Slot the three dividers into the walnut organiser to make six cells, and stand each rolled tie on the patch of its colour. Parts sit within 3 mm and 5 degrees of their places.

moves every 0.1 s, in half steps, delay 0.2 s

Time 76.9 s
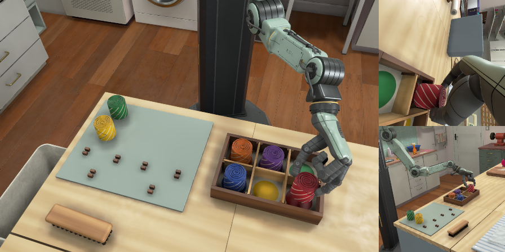C550 R563679354446572456564501423032t520520649i519589650m508554576r486552568e551646483

R500524500t501512498i502489498
R500510500t500504500i500496500
Rt500499500i500501500
hold
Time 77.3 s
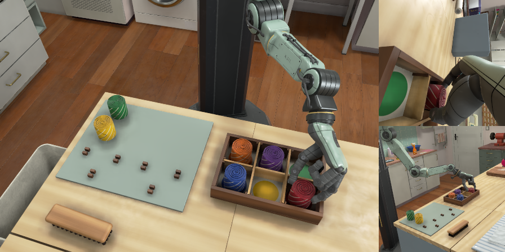C550 R563686354446572456564501423033t520520649i519589650m508554576r486552568e551646483

R500500500i500501500
Rt500499500
Rt500497500i500503500
hold
Ri500503500m500500501r500499501
R500496500t501500500m500499506r500498505
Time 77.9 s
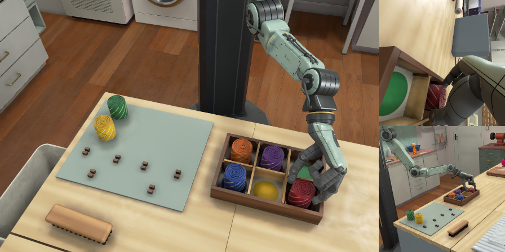C550 R563686354446572456564501423037t519517649i519592650m508554576r486552568e551646483

R500482500t500497500i500505500m500498509r500497508
R497466501t500495500i500507500m500498509r500497508
R483448508m500500507r500499506
R464440516500502500500r500500504
